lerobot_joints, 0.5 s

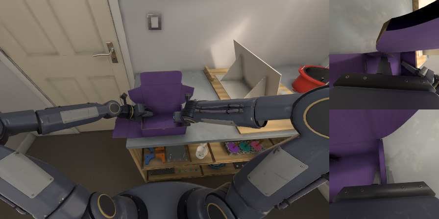R joints -18 16 3 123 -62 32 67, 451 -133 23, 50 0 -87, 0 -100 0, 9. L joints 34 33 51 114 -11 17 13, 487 40 42, 37 -68 -63, -14 -71 69, 0. Torso joints 386. Base. Head -4 48. Camera 50 -6 559, 67 -5 -74, -8 -100 0
{"right_j1.pos": -18.1, "right_j2.pos": 16.2, "right_j3.pos": 2.9, "right_j4.pos": 123.1, "right_j5.pos": -61.6, "right_j6.pos": 32.0, "right_j7.pos": 66.9, "right_grip.pos": 8, "left_j1.pos": 33.7, "left_j2.pos": 33.4, "left_j3.pos": 51.3, "left_j4.pos": 114.3, "left_j5.pos": -10.9, "left_j6.pos": 16.5, "left_j7.pos": 12.5, "left_grip.pos": 0, "t1.pos": 386.5, "forward.pos": 0.0, "left.pos": 0.0, "turn_left.pos": 0.0, "pan.pos": -4.4, "tilt.pos": 47.9}

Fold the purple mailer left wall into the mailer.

{"right_j1.pos": -19.4, "right_j2.pos": 16.5, "right_j3.pos": 1.2, "right_j4.pos": 124.4, "right_j5.pos": -67.2, "right_j6.pos": 30.2, "right_j7.pos": 72.6, "right_grip.pos": 6, "left_j1.pos": 50.5, "left_j2.pos": 31.5, "left_j3.pos": 62.0, "left_j4.pos": 118.6, "left_j5.pos": -8.4, "left_j6.pos": 20.4, "left_j7.pos": 5.1, "left_grip.pos": 0, "t1.pos": 385.9, "forward.pos": 0.1, "left.pos": 0.0, "turn_left.pos": 0.0, "pan.pos": -4.4, "tilt.pos": 47.9}
